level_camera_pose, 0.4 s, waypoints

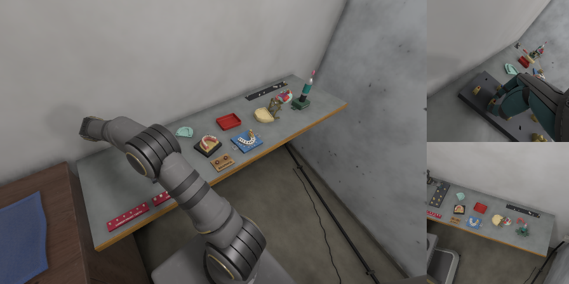R -294 580 512, -8 99 14, 83 -1 56, 4, tips 13 26 104, 13 48 106, 6 37 56. Base. Head -39 48. Camera 608, 0 74 68, 100 0 0
R426645378492599514583499556004t500500500i500500500m500500500 B500500500 E500500

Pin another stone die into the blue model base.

R426642378492599514583499556000t501508498i502492497m500500498
